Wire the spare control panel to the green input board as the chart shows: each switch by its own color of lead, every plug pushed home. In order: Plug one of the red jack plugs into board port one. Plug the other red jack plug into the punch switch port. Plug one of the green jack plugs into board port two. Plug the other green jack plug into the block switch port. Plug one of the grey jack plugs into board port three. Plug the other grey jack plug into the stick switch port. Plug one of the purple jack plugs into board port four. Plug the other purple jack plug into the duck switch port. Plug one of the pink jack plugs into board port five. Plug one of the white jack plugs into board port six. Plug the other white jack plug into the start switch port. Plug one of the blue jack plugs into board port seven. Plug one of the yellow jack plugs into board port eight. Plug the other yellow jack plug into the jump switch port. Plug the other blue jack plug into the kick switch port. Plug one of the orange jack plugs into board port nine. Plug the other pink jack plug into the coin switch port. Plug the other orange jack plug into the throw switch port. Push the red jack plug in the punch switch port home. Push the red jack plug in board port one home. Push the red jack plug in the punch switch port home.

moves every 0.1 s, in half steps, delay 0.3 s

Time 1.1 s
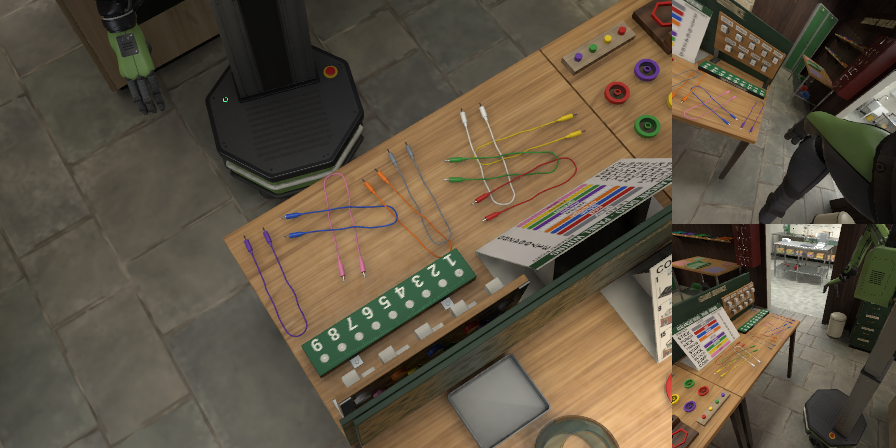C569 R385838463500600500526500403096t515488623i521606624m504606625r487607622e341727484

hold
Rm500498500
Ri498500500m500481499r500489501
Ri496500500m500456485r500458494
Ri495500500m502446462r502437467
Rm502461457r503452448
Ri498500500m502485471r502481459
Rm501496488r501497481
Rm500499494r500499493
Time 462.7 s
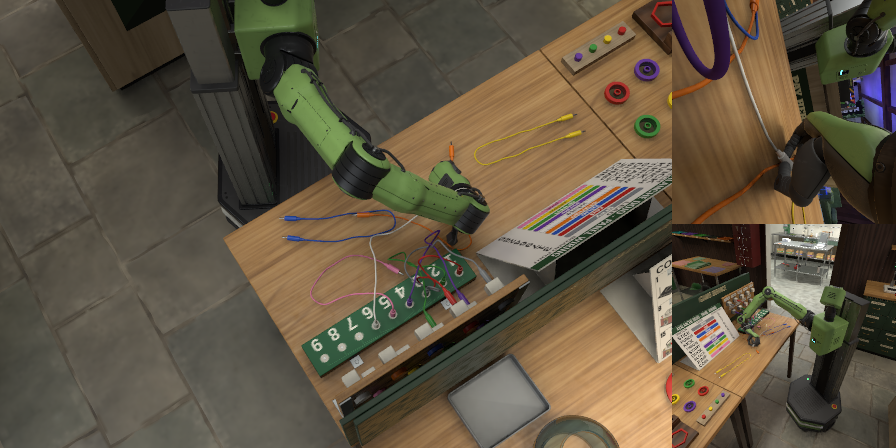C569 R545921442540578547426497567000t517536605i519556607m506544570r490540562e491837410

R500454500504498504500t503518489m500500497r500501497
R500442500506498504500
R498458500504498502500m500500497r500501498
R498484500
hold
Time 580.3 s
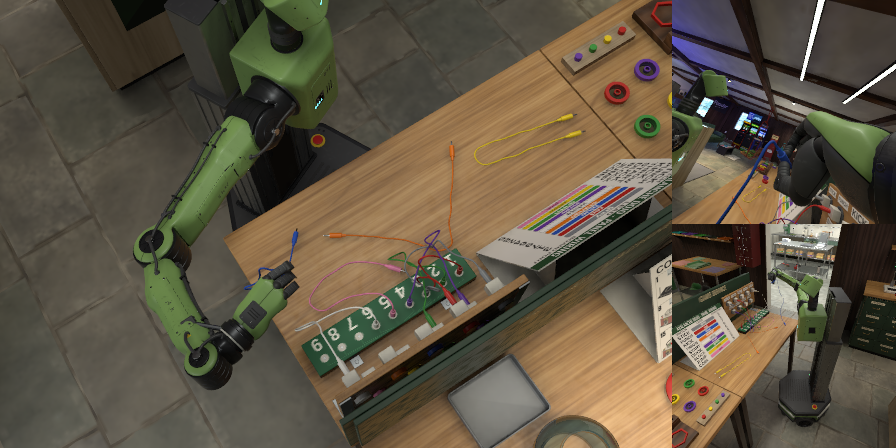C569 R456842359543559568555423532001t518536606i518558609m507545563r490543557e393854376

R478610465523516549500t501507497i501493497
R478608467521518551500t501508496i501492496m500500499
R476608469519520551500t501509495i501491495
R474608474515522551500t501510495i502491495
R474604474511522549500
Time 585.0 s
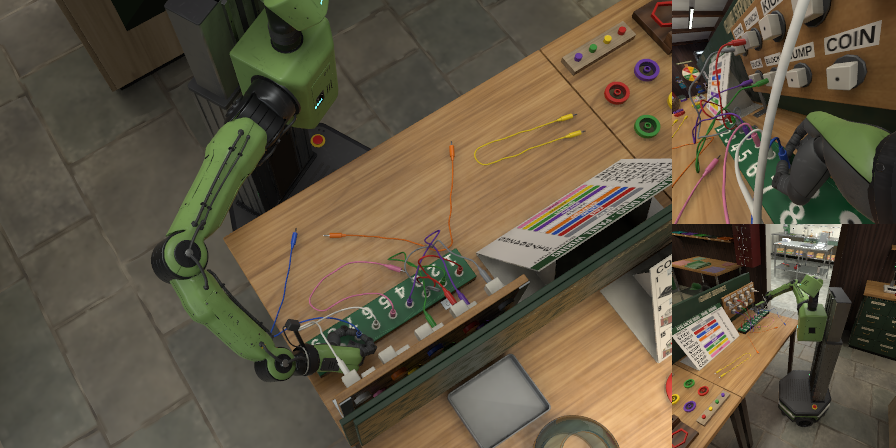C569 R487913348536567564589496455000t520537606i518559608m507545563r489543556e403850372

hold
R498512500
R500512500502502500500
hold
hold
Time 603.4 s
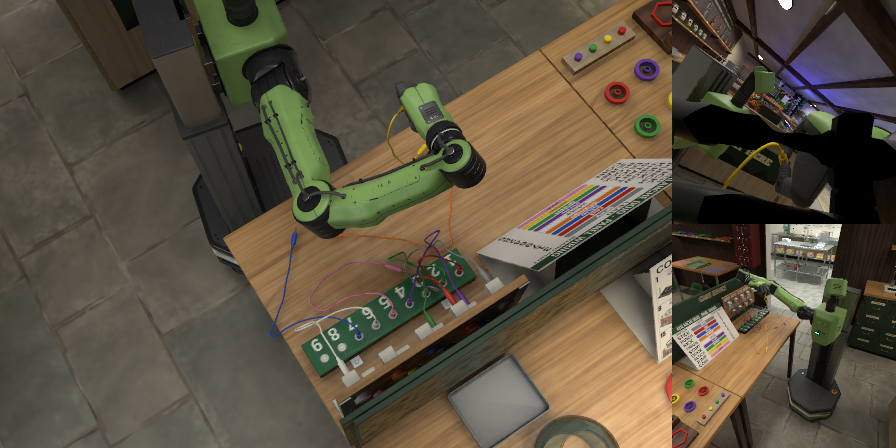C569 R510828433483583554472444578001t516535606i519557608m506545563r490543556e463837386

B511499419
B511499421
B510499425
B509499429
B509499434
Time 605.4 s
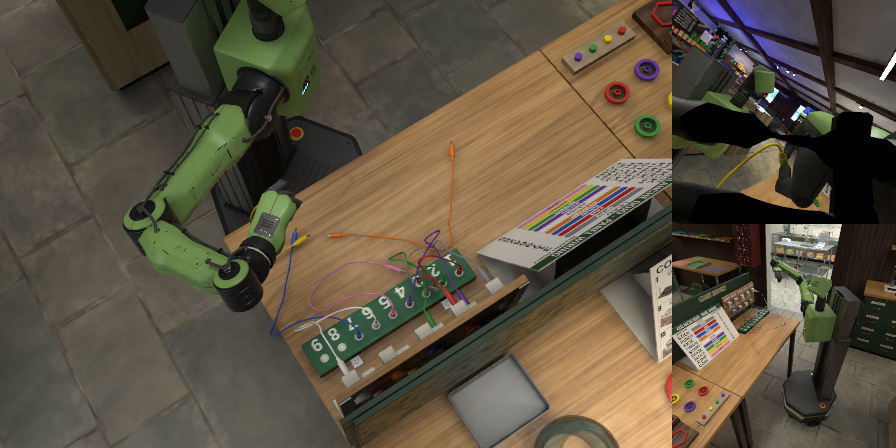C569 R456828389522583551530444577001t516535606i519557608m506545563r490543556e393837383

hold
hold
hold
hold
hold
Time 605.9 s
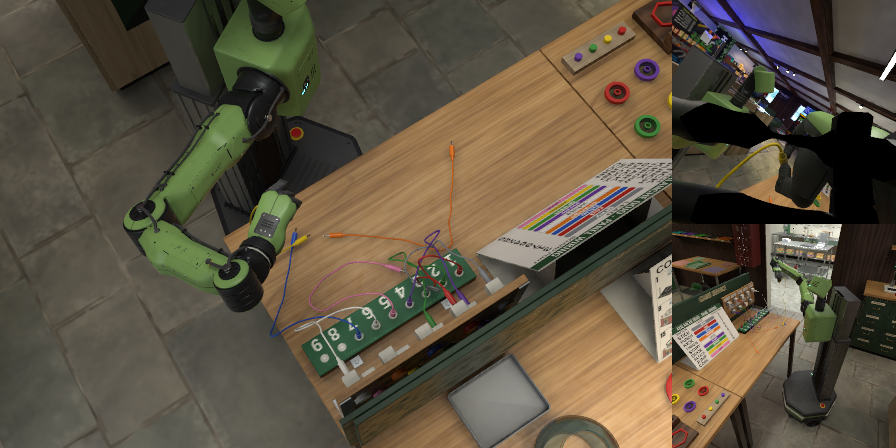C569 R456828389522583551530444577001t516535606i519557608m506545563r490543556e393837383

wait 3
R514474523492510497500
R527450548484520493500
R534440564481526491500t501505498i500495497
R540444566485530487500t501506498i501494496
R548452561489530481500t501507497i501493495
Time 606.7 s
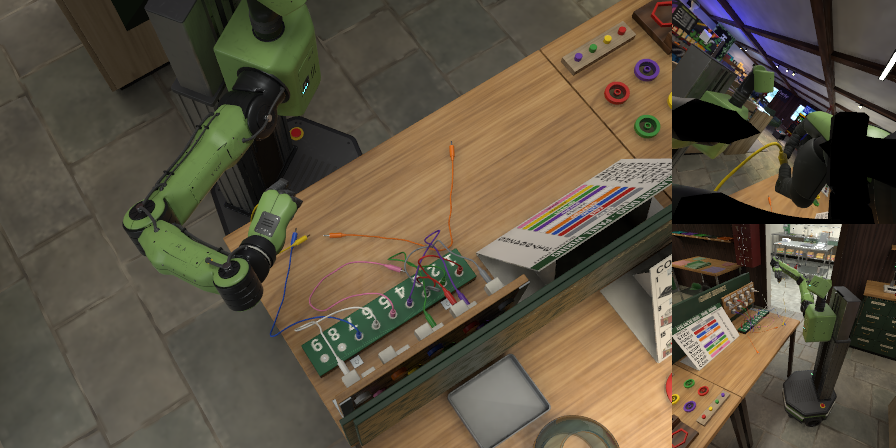C569 R457827390525583549532445577001t516535606i519557608m506545563r490543556e392835384

R554460559492530476500t501508496i501492495
R560466556500528472500t501509496i501491495
R565470552508524467500t501510495i502491494
R565476546514520465500
R565482544518518465500
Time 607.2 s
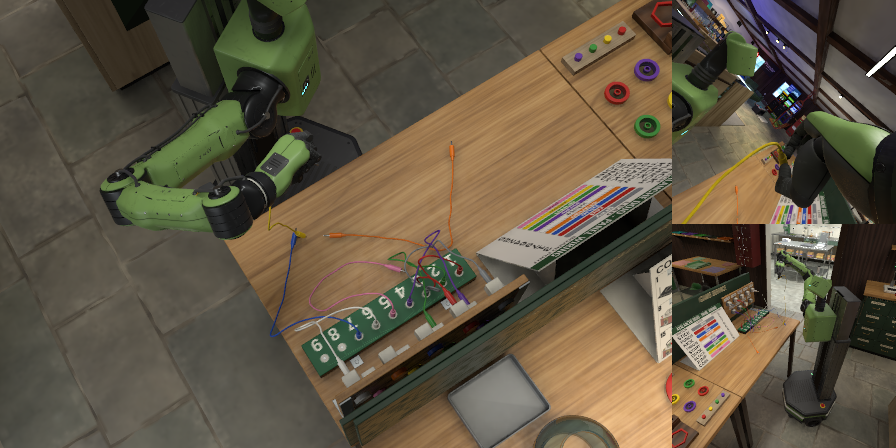C569 R470813406546584528545451574001t516534606i519556608m506545563r490543556e384824394

R561492544522514469500
R557504544527510476500
R550528537524504492500
R540550525518498507500
R525564516512492523500t501508496i502492496
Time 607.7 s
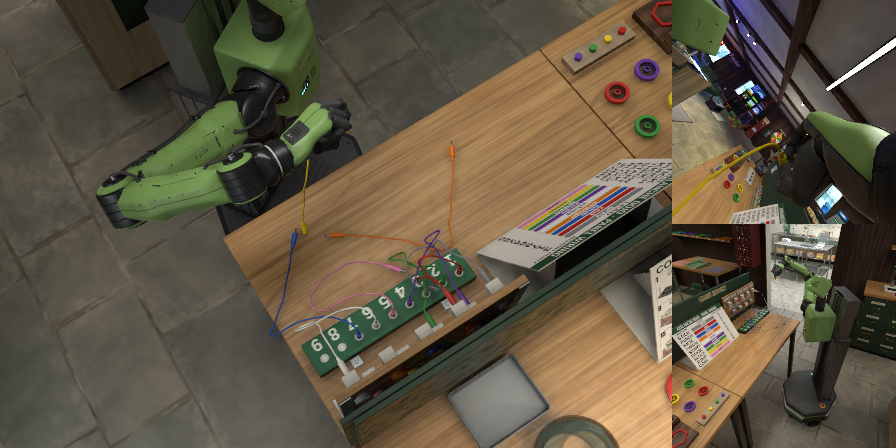C569 R487808418572564526541431560001t515535606i519556608m506545563r490543556e382829393

R510574507504488534500t501505497i501495497m500500499
R496576498499484542500
R483574491499480546500t501506497
R473570484501476548500t501507496i501493496
R462564476503472548500t501508496
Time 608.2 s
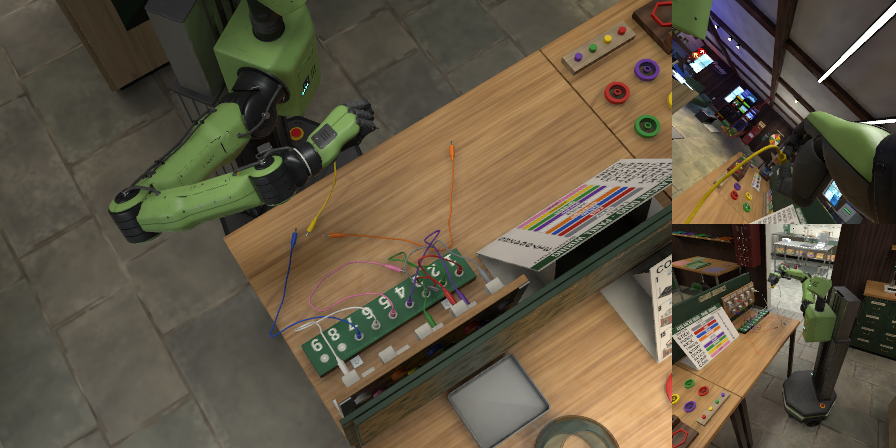C569 R496821425564567537547428551001t515535606i519556608m506545563r490543556e388831388

R454558463507470548500t501509495i502492495
R448550447513468543500t501510495i502491495
R449542423520472537500
R450538403524478531500
R455540393526486524500
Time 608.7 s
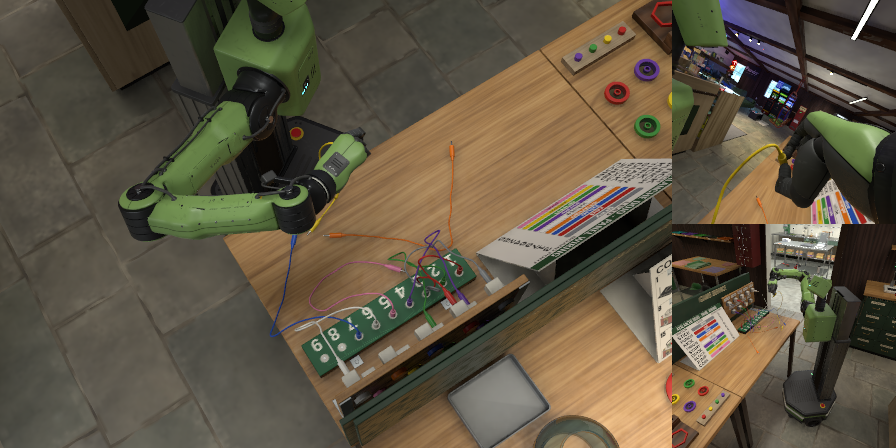C569 R486840420521584549560449561001t516534606i519556608m506545562r490543556e394827387

R459544388523494521500
R465548388519504517500
R465552390517512517500
R467558392513518515500
R467562394507526516500
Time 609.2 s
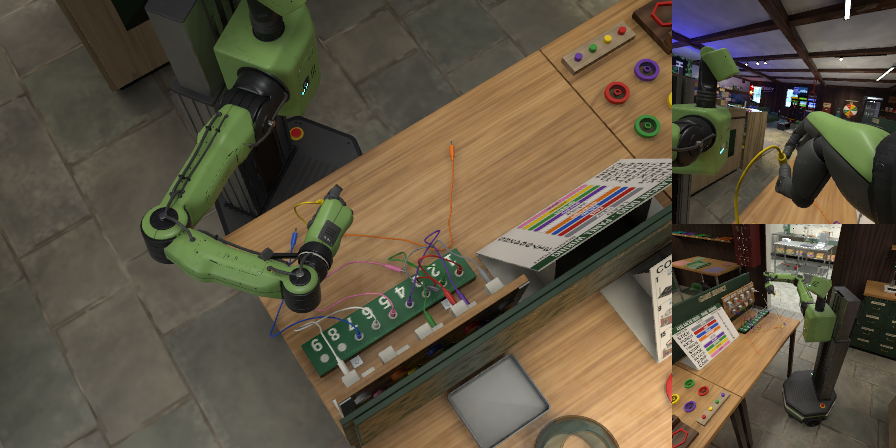C569 R472851396490572568563451561001t515535606i519556608m506545562r490543556e401837379

R471566400503532518500
R472568406499536518500
R471570416495536520500
R469572426496536524500
R468570436496534526500
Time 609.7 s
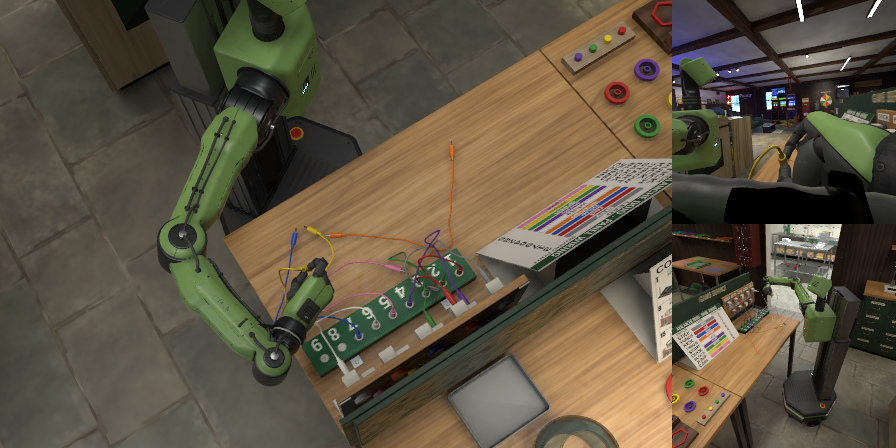C569 R462868366497562579582456538001t515535606i519556608m506545562r490543556e406846375

R462570444498532526500
R459566453498530528500
R457562459500528528500
R458556463498526526500
R464552466498524524500
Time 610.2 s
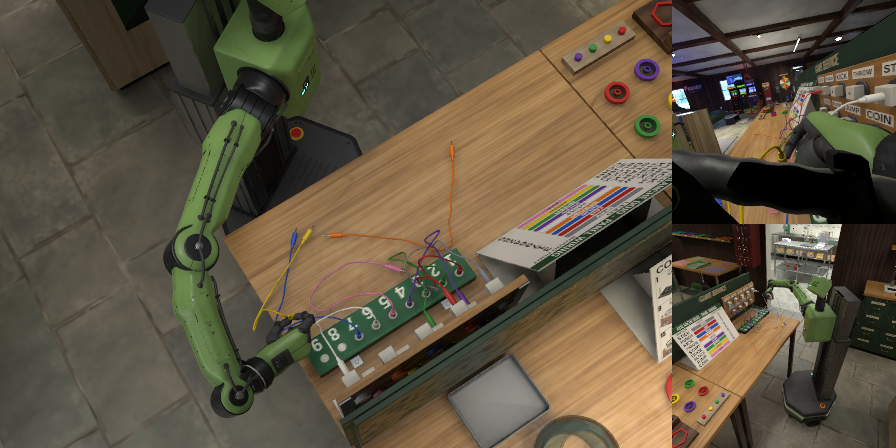C569 R454885349507563578596474513001t515535606i519556608m506545562r490543556e408851374

R490538469493522520500
R520526467487520513500
R546516465483518509500
R560510468482516507500t501509495i501492495
R565510480486512503500t501510495i501491495
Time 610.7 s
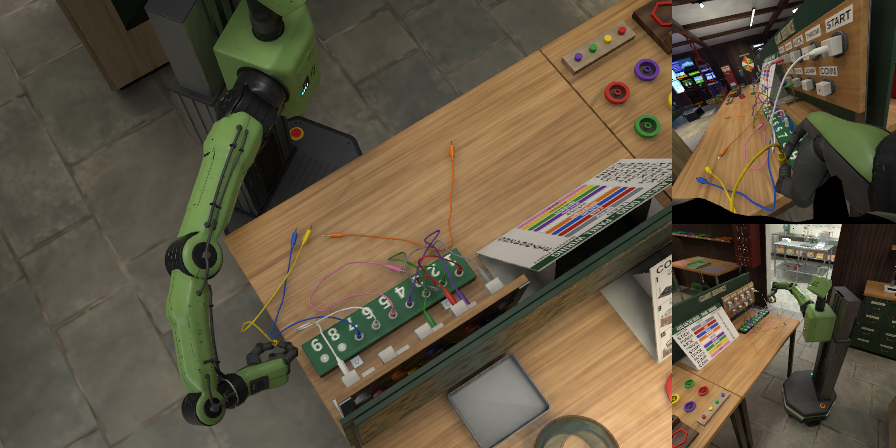C569 R445899340511565575599497489001t515535606i519556608m506545562r490543556e409855373

R564510494490508501500
R563510508
R561510518
R558512526
R552512529502500500500
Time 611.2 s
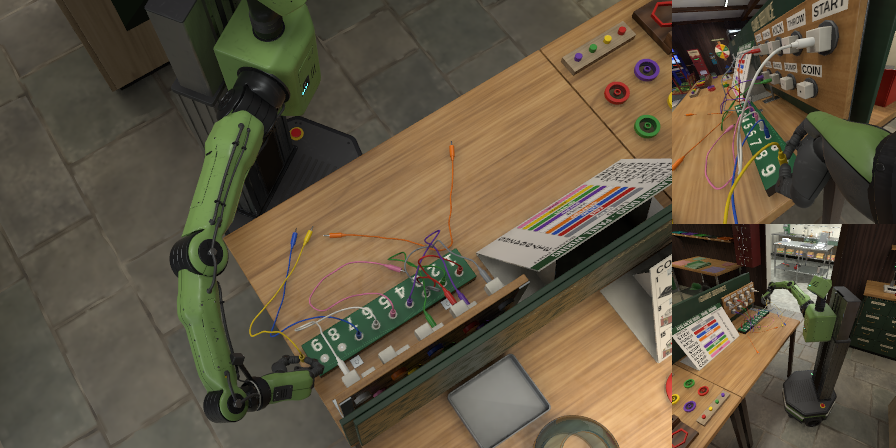C569 R460903333515575564597500477001t515535606i519557608m506545562r490543556e412851373

R546510529
R542508527500500498500t501508495i502492495
R525504518500500498500t501507496i502493496
R508502507t502504498i501496498
Rm500500501
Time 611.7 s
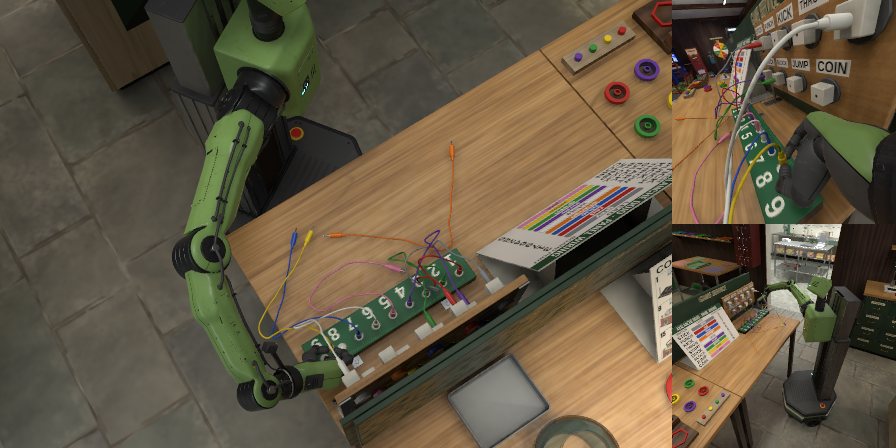C569 R476907340515575565597500477001t515535606i519557608m506545562r490543556e414848373

hold
Rt501505498
hold
hold
hold
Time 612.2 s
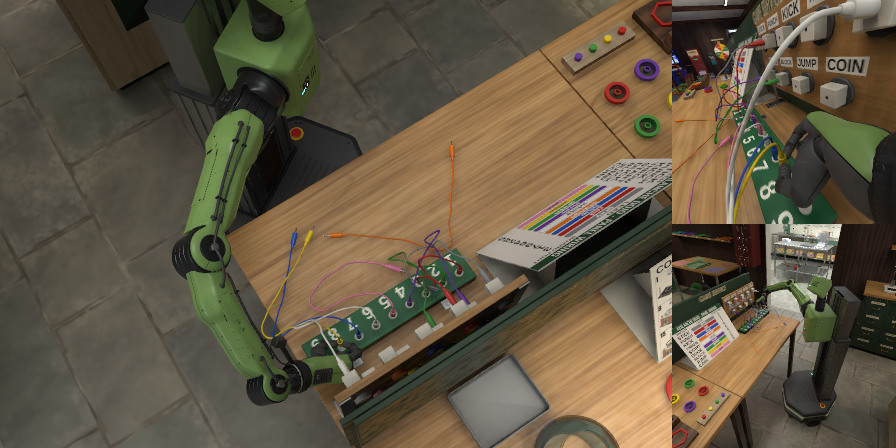C569 R478907342516574565597500477001t516535606i519557608m506545563r490543556e414848373

hold
hold
hold
hold
hold
hold
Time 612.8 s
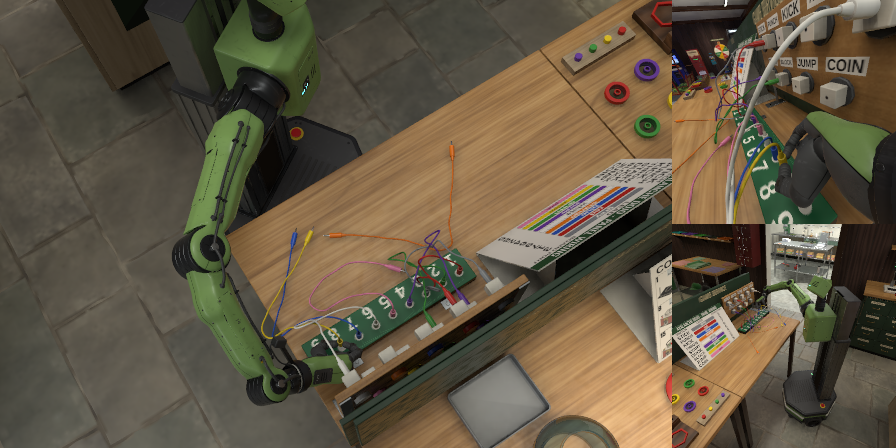C569 R478907342516574565597500477001t516535606i519557608m506545563r490543556e414848373

hold
hold
R500500500
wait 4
R500506500506508498500
R500512500510514495500
R500512500508512495500
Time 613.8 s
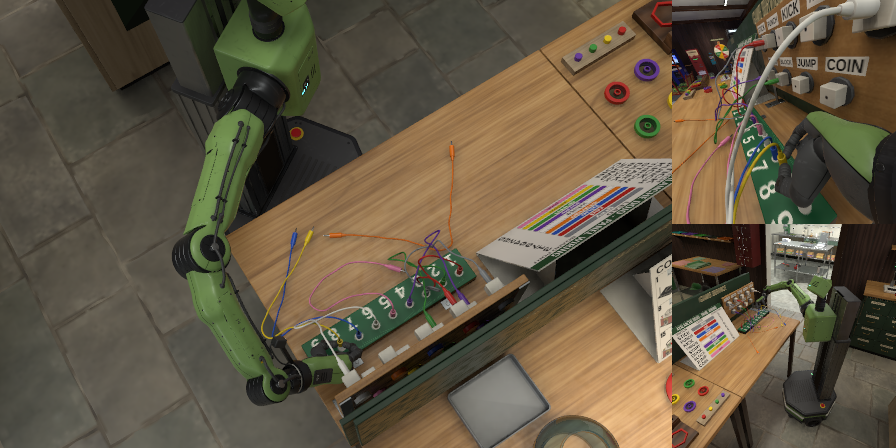C569 R478907342516575565597500477001t516535606i519557608m506545563r490543556e414848373

R502510500502506498500
R502510500500504498500
R500510500
R498508500500502500500
R500508500
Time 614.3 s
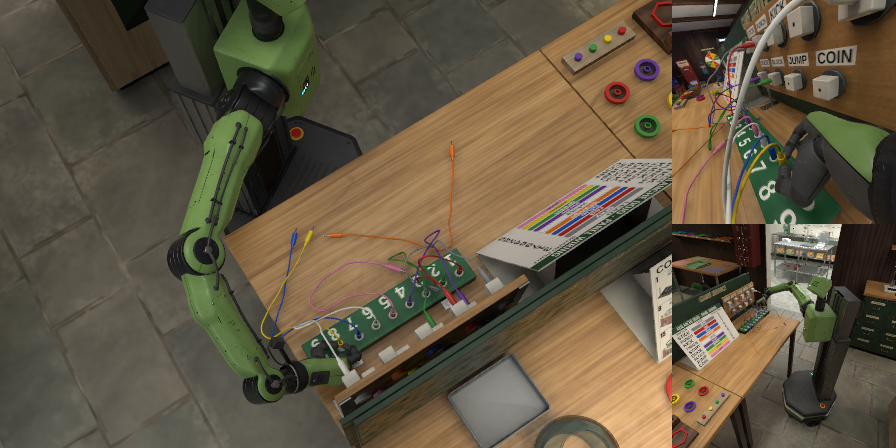C569 R478910342523571566595498469001t516535606i519557608m506545563r490543556e410851373

R502506500500502500500
Ri500495497
Rt500506497i500494497
Rt500507496i501493496
Rt500508496
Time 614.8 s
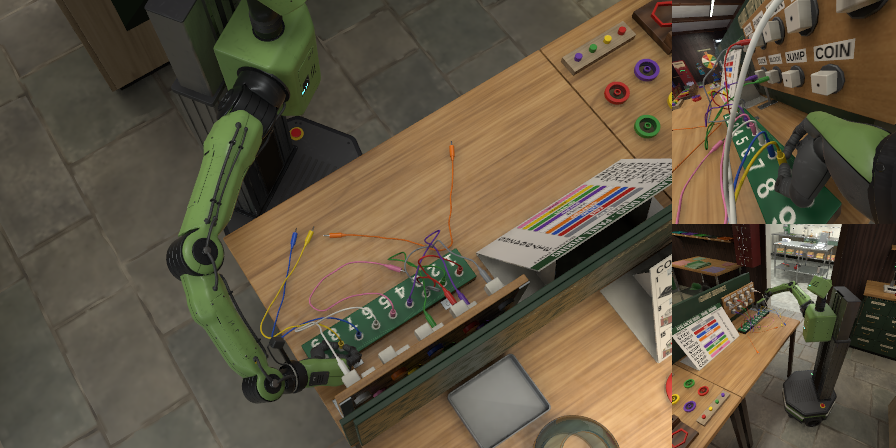C569 R478911341525571566594498467001t516535606i519557608m506545563r490543556e410852373

Rt501511494i502490494
R500506500500502500500t501517490i503484490m500500501r500500501
R500510500t502520487i504482487
R498512502t502521487i504481487m500501500r499500500
R500510504i504481486m500500499r500500499
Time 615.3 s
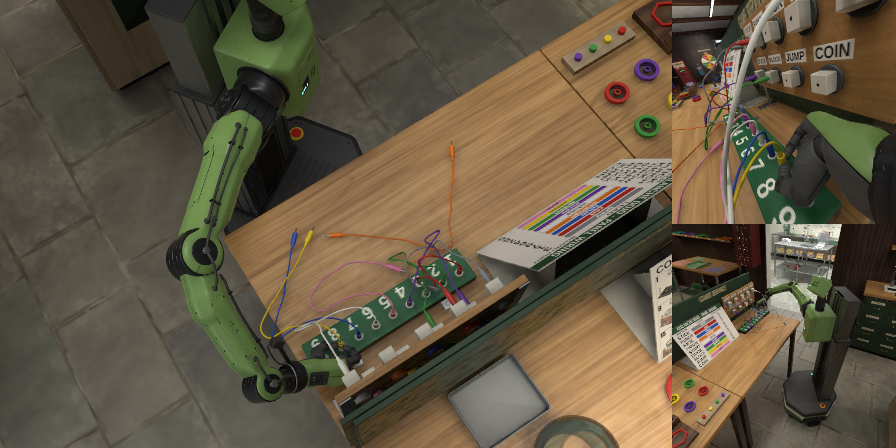C569 R478911341525571566594498467001t516535606i519556608m506545563r490543556e410852373

R502510502
R502510500500502500500
R502512500
R500512500500502500500
R500512500
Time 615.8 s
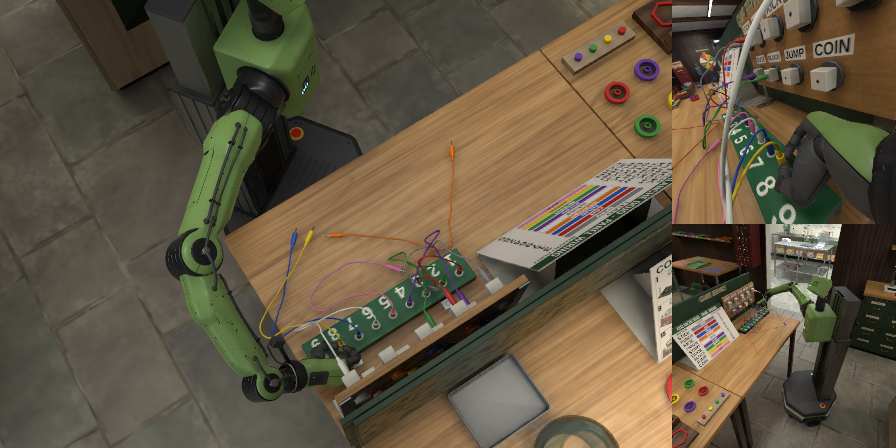C569 R478913342525571565594497466001t516535606i519556608m506545563r490543556e409853373

R500512502
hold
hold
R500510502502502500500
hold
